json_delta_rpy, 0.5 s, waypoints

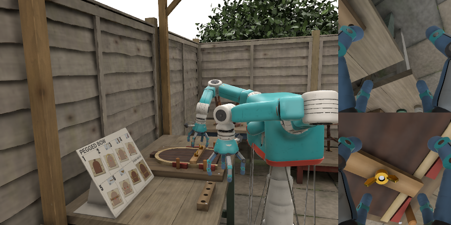R 398 -271 112, 15 -9 -98, -51 -86 0, 107, tips 0 -60 123, 61 0 123, 0 60 124, -60 0 123. L 349 407 184, 0 -1 -100, -100 0 0, 102, tips 0 58 123, 57 0 123, 0 -58 123, -58 0 123. Base. Camera 522 1351 557, 3 -99 -15, -100 -2 -4

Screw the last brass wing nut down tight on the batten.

{"right": {"position": {"x": -19.8, "y": 13.2, "z": -11.2}, "rotation": {"roll": 5.1, "pitch": 8.2, "yaw": 5.3}, "grip": 0.61, "thumb": {"thumb_x": 0.0, "thumb_y": 11.7, "thumb_z": 0.0}, "index": {"index_x": -20.7, "index_y": 0.0, "index_z": -0.1}, "middle": {"middle_x": 0.0, "middle_y": -20.1, "middle_z": -0.1}, "ring": {"ring_x": 21.9, "ring_y": 0.0, "ring_z": -0.1}}, "left": {"position": {"x": 0.0, "y": 0.1, "z": 0.0}, "thumb": {"thumb_x": 0.0, "thumb_y": 0.2, "thumb_z": 0.0}, "index": {"index_x": 0.3, "index_y": 0.0, "index_z": 0.0}, "middle": {"middle_x": 0.0, "middle_y": -0.4, "middle_z": 0.0}, "ring": {"ring_x": -0.3, "ring_y": 0.0, "ring_z": 0.0}}, "base": {"forward": 0.2, "left": 0.0, "turn_left": 0.0}}
